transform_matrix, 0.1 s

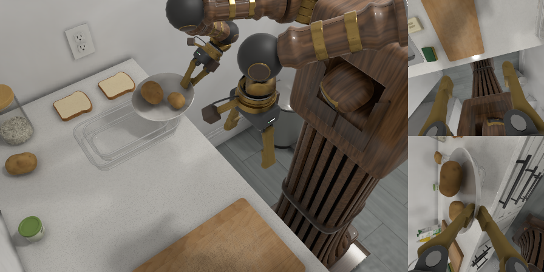R 297 -449 102, 77 -1 -64, -64 1 -77, 3. L 431 -11 360, 0 0 -100, 0 -100 0, 100. Camera 756 296 929, -36 -51 -78, -81 58 -1
right matrix: -0.013 -0.642 0.767 0.297 -1.000 0.012 -0.007 -0.449 -0.005 -0.767 -0.642 0.102; gripper: 0.003
left matrix: 1.000 0.001 -0.002 0.431 0.001 -1.000 0.005 -0.011 -0.002 -0.005 -1.000 0.360; gripper: 0.100

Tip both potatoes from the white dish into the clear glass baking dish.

right matrix: -0.015 -0.736 0.676 0.298 -1.000 0.011 -0.010 -0.450 0.000 -0.676 -0.737 0.121; gripper: 0.000
left matrix: 1.000 0.001 0.000 0.431 0.001 -1.000 0.003 -0.010 0.000 -0.003 -1.000 0.360
